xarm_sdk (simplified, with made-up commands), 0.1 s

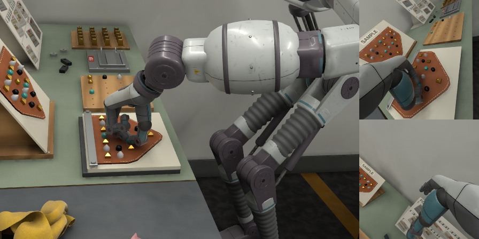R 773 -186 1200, 0 0 -100, 100 0 0, 119, tips 21 -14 152, 30 130 154, 6 130 155. L 680 367 804, -3 4 -100, -54 84 5, 0, tips 24 -42 133, 27 -70 135, 9 -56 79. Camera 1036 1355 1357, -40 -82 -42, -91 41 8
right.set_servo_cartesian([772.6, -186.4, 1199.8, 179.8, 0.1, 90.0])
right.set_gripper_position(850)
right.move_thumb(21.3, -13.6, 151.9)
right.move_index(29.9, 129.6, 153.6)
right.move_middle(5.7, 130.2, 154.5)
left.set_servo_cartesian([679.8, 366.6, 804.1, 177.4, 0.0, -147.0])
left.set_gripper_position(1)
left.move_thumb(23.5, -42.3, 133.5)
left.move_index(27.4, -69.9, 135.1)
left.move_middle(9.0, -55.9, 79.0)

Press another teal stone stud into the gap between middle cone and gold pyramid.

right.set_servo_cartesian([772.7, -186.1, 1200.0, 179.8, 0.1, 90.0])
left.set_servo_cartesian([679.4, 364.6, 817.1, 177.4, 0.0, -147.0])
left.set_gripper_position(16)
left.move_thumb(23.5, -40.3, 132.5)
left.move_index(27.2, -70.9, 134.8)
left.move_middle(9.0, -55.5, 79.7)
